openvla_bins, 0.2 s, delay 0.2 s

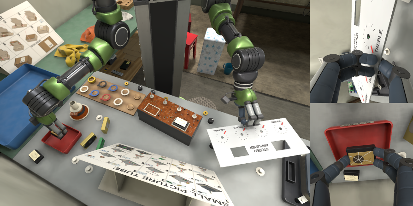R -426 121 704, -2 67 74, 90 34 -29, 41, tips 0 -29 145, 12 29 146, -12 29 146. L 333 90 558, 14 97 -21, -2 21 98, 0, tips 0 21 147, 12 14 118, -12 15 118. Base. Camera 703, -4 -58 -81

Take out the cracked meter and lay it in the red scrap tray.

129 136 139 128 128 128 53 128 128 128 128 128 128 128 128 128 128 128 128 128 128 128 0 128 128 128 128 128 128 128 128 128 128 128 128
